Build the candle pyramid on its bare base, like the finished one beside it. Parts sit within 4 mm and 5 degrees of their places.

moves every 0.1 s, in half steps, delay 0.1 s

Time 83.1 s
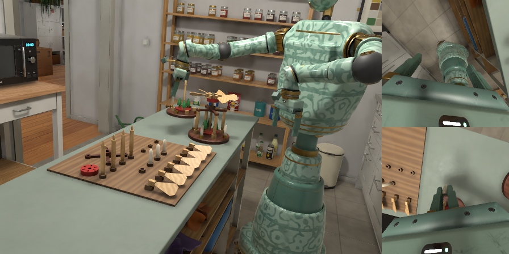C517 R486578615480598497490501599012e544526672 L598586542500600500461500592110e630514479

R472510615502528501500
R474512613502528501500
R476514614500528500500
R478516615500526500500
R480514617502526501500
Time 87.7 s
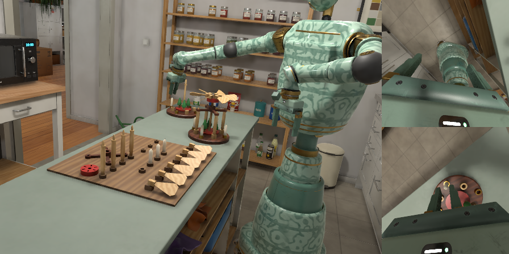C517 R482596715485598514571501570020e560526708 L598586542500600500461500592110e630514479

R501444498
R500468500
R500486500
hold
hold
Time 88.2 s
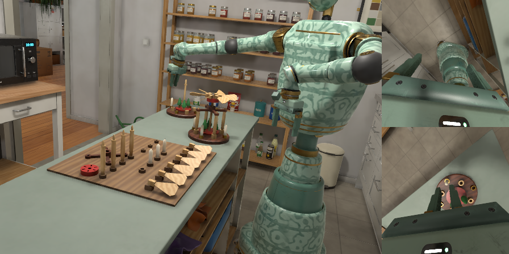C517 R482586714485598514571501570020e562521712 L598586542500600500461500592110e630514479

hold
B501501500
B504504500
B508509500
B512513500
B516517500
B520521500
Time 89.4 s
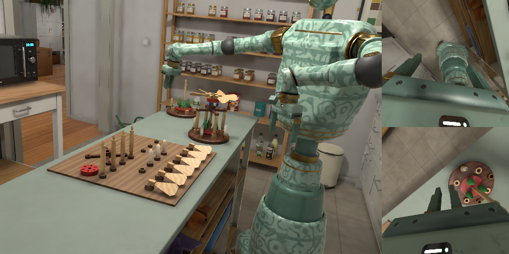C517 R474586694485598514571501570020e554521691 L590586521500600500462500592110e622514458

B531533500
B530532500
B528530500
B527529499
B525526499
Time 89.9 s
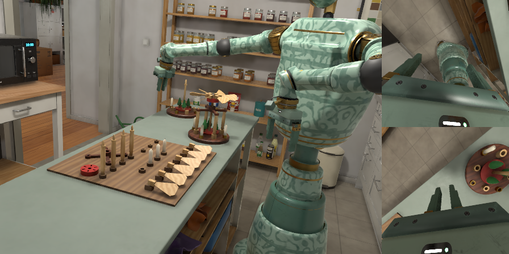C517 R466586672485598514571501570020e546521670 L582587500500600500461500592110e614514437

B522523500
B519520500
B515516500
B510511500
B506506500
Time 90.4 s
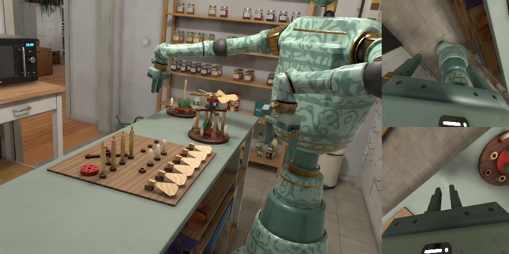C517 R461586658485598514571501570020e541521655 L576587485500600500462500592110e608514422

hold
hold
hold
hold
hold
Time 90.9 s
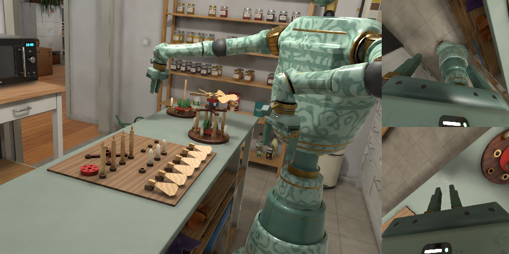C517 R460586656485598514571501570020e540521653 L576586483500600500462500592110e608514420

R502494488500498500500
R504488474500496500500
R510488447500492500500
R513492420500488500500
R516498398500486500500
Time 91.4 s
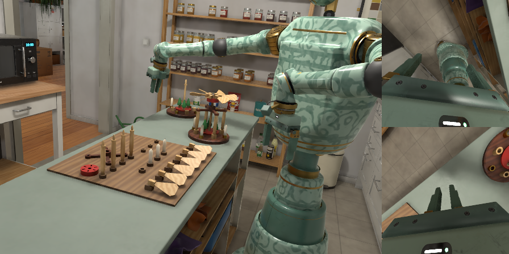C517 R461584650485598513569501572020e541520654 L576586483500600500462500592110e608514420

R515502388500484500500
R516506384500482500500
R516506384500482500500
R518506384500482500500
R518508384500484500500
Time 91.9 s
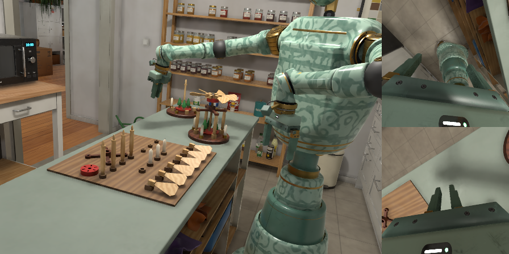C517 R465585622482598512558501581020e538523650 L576586483500600500462500592110e608514420

R516508384498484499500
R516508384498484499500
R518508384500482500500
R518508384500482500503
R516508384500482500500
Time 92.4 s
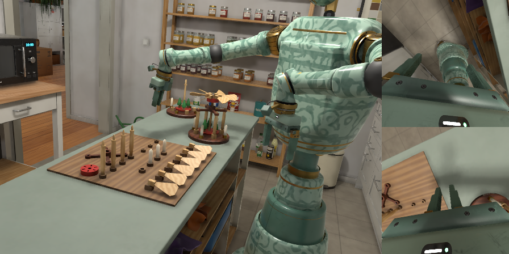C517 R469587592481598509545501589020e532528638 L576586483500600500462500592110e607514420

R518508384500482500503e472510427
R518510384500482500500
R517510386500482500500
R519516387501482498500
R519518387500482500500
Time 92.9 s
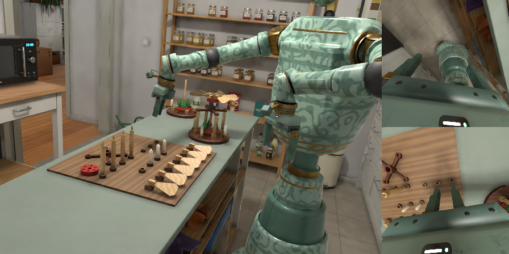C517 R474590562480598506530500595026e525532619 L576586483500600500462500592110e607514420

R519524387500480500500
R519528389500482500500
R515532400499484502500
R513536414499486502500
R508536444499490502500
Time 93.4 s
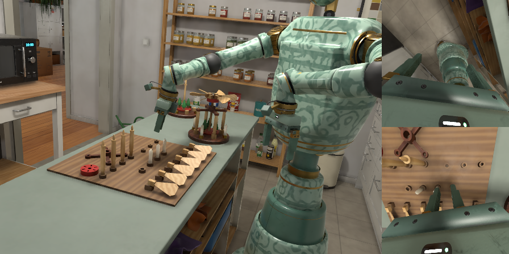C517 R478597533480598504515499599026e525536594 L576586483500600500462500592110e607514420

R504530472500494500500
R502518494
hold
hold
hold
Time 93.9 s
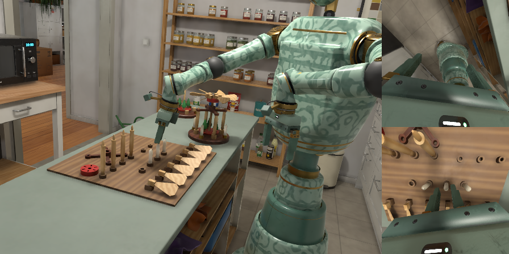C517 R480603525480598503510499600026e527538586 L576586483500600500462500592110e608514420

R500508500498500501500
R502518501
R502530501498500501500
R502536501
R502536501
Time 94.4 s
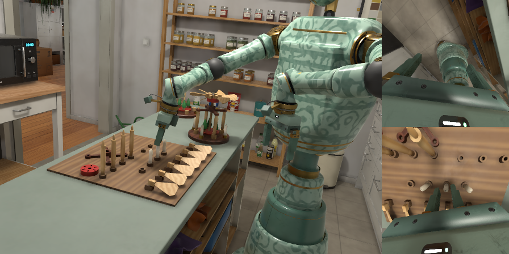C517 R480606525479598501510501600026e528539586 L576586483500600500462500592110e608514420

R500526500
R500514500
R502506501
hold
hold
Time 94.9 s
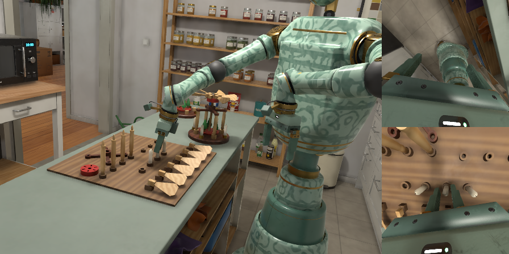C517 R480612525479598501510501600026e530542584 L576586483500600500462500592110e608514420

hold
R500498500500500500484
hold
hold
hold
R500492500
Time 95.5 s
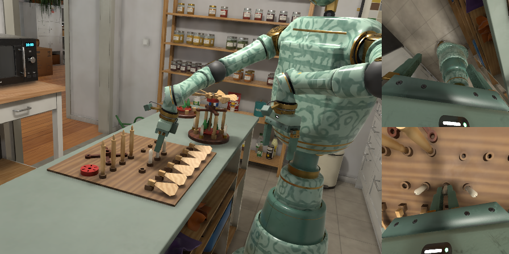C517 R480612525479598501510501600012e530542584 L576586483500600500462500592110e608514420

R500482500
R500470506
R500464513
R496460534500504500500
R489458564500508500500
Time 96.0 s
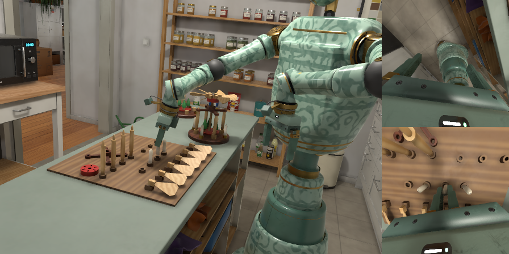C517 R480606527479598501510501600012e528540587 L576586483500600500462500592110e608514420

R486458590500510500500e482480589
R484462604501512498500
R484464610501514498500
R489468614501514498500
R493470615500514500500
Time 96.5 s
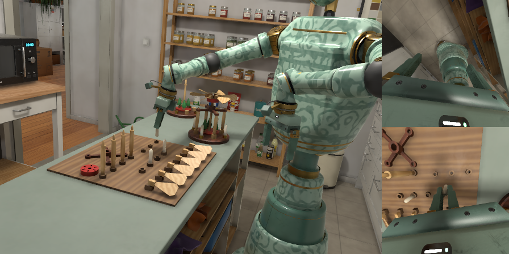C517 R476596551479598503520501598012e525536609 L576586483500600500462500592110e608514420

R498472616500516500500
R503472616501518498500
R507474615501518498500
R512476614501518498500
R514476615500518500500
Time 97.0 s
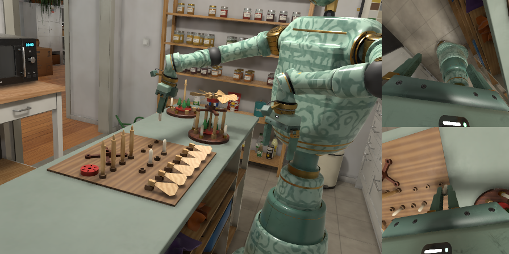C517 R476589581480598506534501594012e530530633 L576586483500600500462500592110e608514420

R516478615500520500500
R517480616501520498500
R520480615501520498500
R520484615501518498500
R520488615502518501500
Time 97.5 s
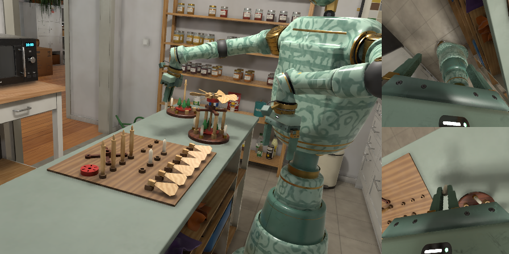C517 R480584610481598509550501587012e541521654 L576586483500600500462500592110e608514420

R520494615502518501500
R519498616501516498500
R519504616501514498500
R518512614500514500500
R519520612500514500500
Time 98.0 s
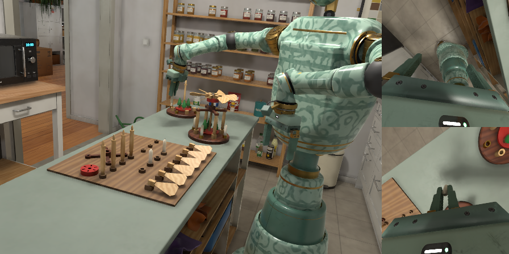C517 R485584641483598512562501579012e554511667 L576586483500600500462500592110e608514420

R517528611500512500500
R513536608502508501500
R514544607502506501500
R513548604500506500500
R512550598500506500500
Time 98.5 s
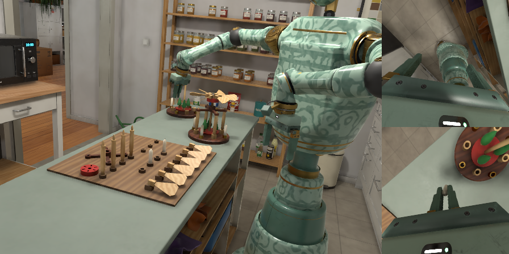C517 R489593669484598514568501573012e561506671 L576586483500600500462500592110e608514420

R511552589500506500500
R509546567502506501500
R506536542
R503520518
R501508504
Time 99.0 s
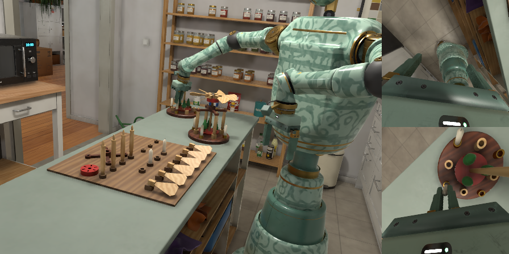C517 R491605687485598515571500570012e559510670 L576586483500600500462500592110e608514420

hold
hold
hold
R500502500498500501500
R498506501
R499510502
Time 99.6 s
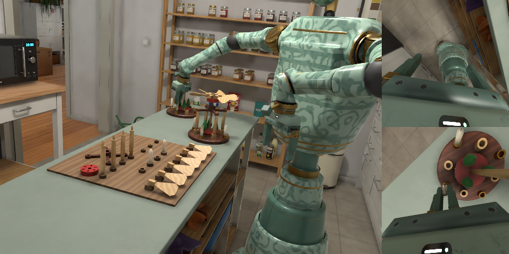C517 R491606687484598514571501570012e559511670 L576586483500600500462500592110e608514420

R500510500
R500510500
R501510498
R502512501
R502510501
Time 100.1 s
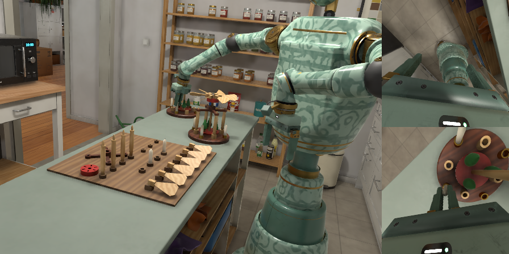C517 R490608687485598514571501570012e558513669 L576586483500600500462500592110e608514420

R500508500
R500508500
hold
hold
hold
R500500500500500500508
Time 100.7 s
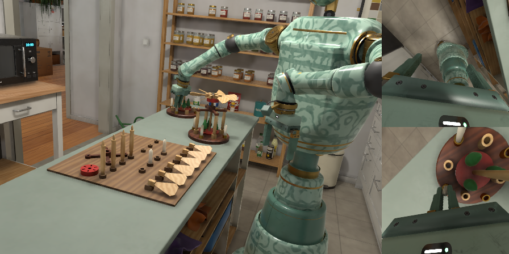C517 R490610687484598514571501570012e557515668 L576586483500600500462500592110e608514420

hold
hold
hold
R501492498
R501480498
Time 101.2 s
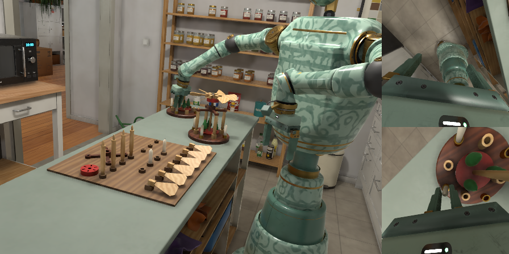C517 R490611687485598514571501570020e557515668 L576586483500600500462500592110e608514420

R502462501
R502444501
R500436485498496499500
R497438461499490498500
R495444434499482498500
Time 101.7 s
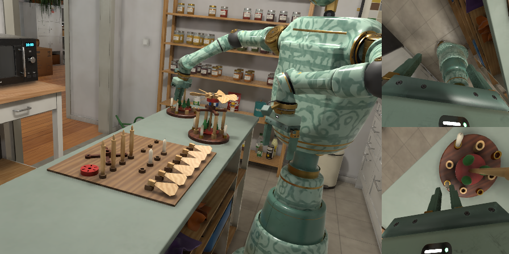C517 R490599685484598513570502571020e561508671 L576586483500600500462500592110e608514420

R493452410497476497500
R494460394497472497500
R492468387497472495500
R493478385497472495500
R493484383497472495500
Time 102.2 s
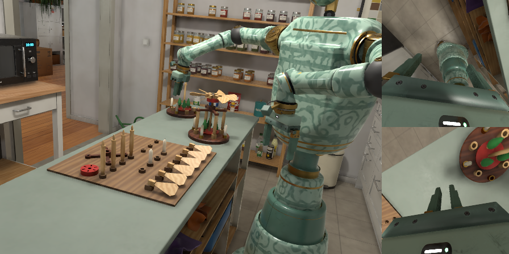C517 R488588660485599508552501585020e562504672 L576586483500600500462500592110e608514420

R495490384497472495503
R496492382497472495500
R496496382497472495500e460534473
R496500382497474495500
R496500382499474496500
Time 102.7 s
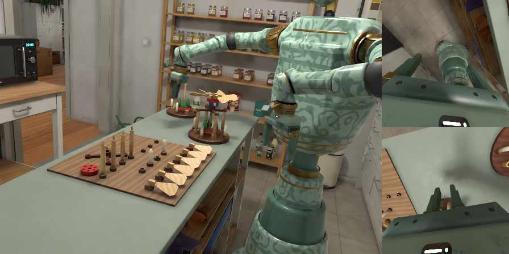C517 R487585630487599503529501596023e555512667 L576586483500600500462500592110e607514420

R499504385499474496500
R499504385499474496503
R497506384499474496500
R497508384499474496500
R499510385500474494500
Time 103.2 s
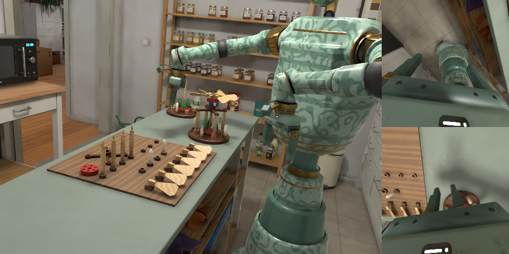C517 R486586599491600500506500600026e541522654 L576586483500600500462500592110e607514420

R499510385500474494500
R499512385499474496500
R497516384501472496500
R498520387501472496500
R498524387501474496503
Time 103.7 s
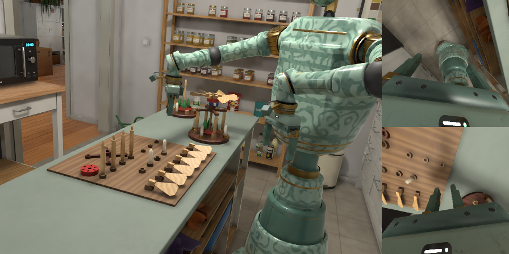C517 R486590569497600499482500598026e529530633 L576586483500600500462500592110e607514420

R500530389499474498500
R499534398501476498500
R498538408501478498500
R498538430501484498500
R499534460500490500500
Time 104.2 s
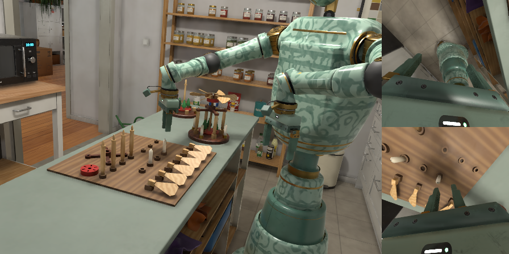C517 R485599543500600500461500592029e525536606 L576586483500600500462500592110e607514420

R500522485
R501510496
hold
hold
R499498502
hold
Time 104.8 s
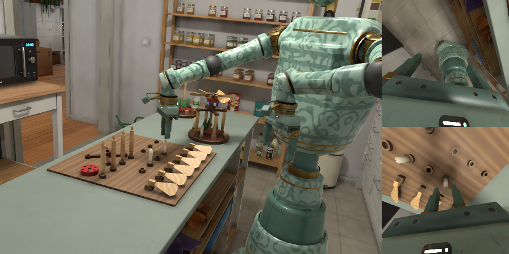C517 R485603539500600500459500591029e526538599 L576586483500600500462500592110e608514420

hold
R501498502
hold
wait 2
R500508500498500499500
R500520500
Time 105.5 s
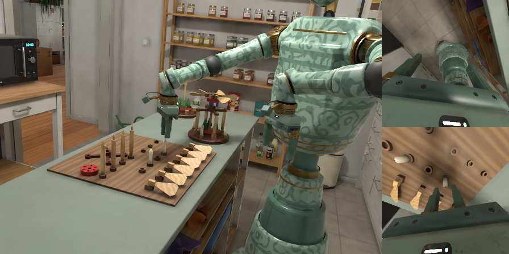C517 R485603539500600500459500591029e526538600 L576586483500600500462500592110e608514420

R500532500
R500538500
R502536501
R502526501
R500514500
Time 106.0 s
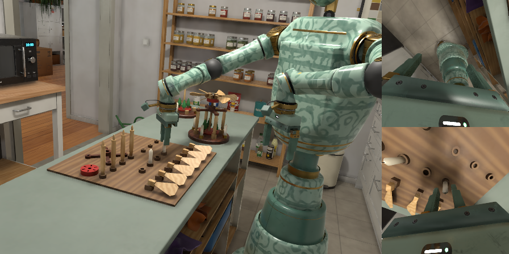C517 R485611539501600499459501591029e527541598 L576586483500600500462500592110e608514420

hold
hold
hold
R502500501500498500481
hold
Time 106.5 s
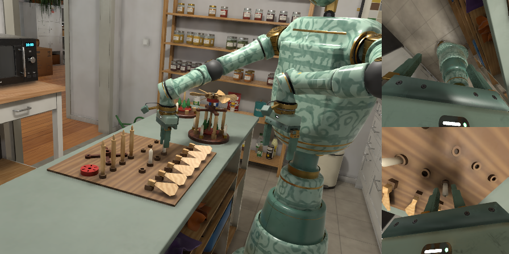C517 R485612539500600499459501591026e528542597 L576586483500600500462500592110e608514420

hold
hold
R500492500
R500482500
R500470506
R500464513
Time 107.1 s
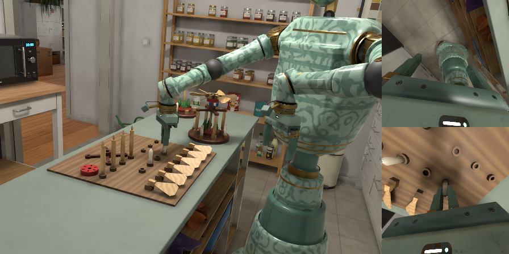C517 R485610539500600499458501591012e527542597 L576586483500600500462500592110e608514420

R500460534
R499458560
R499456587
R499458602
R499460608501502498500
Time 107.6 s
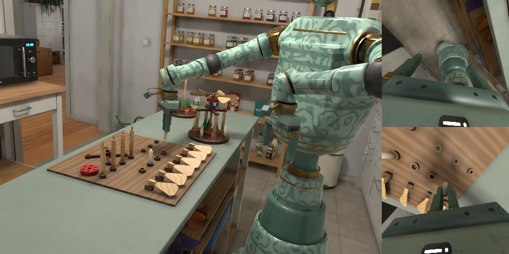C517 R485600554500600499458501591012e526538611 L576586483500600500462500592110e608514420

R500462611
R500464613
R502468613
R501472615
R502476613
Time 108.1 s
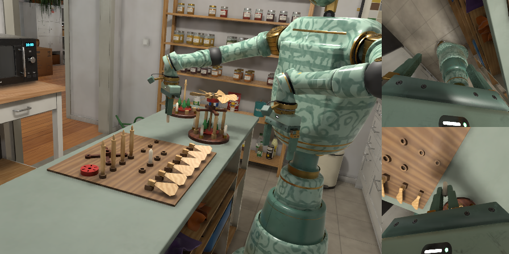C517 R485591582500600499459501591012e531531636 L576586483500600500462500592110e608514420

R502478613
R503482614
R505486614
R509492616
R514496615
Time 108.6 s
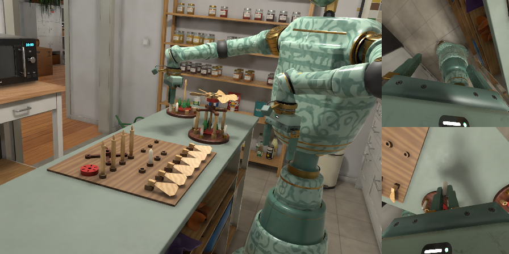C517 R485586612500600499458501591012e542522654 L576586483500600500462500592110e608514420

R520502615
R527508612
R532512610502500501500
R536514609
R541516606
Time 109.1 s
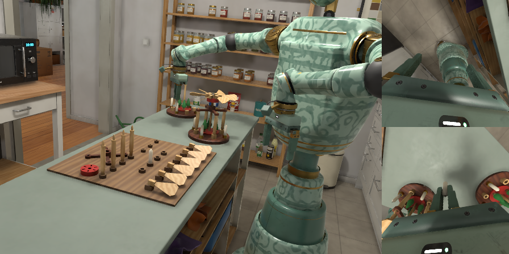C517 R492588641500600499458501591012e555512667 L576586483500600500462500592110e608514420

R546520604
R549522602
R551524601
R552526599
R552528599
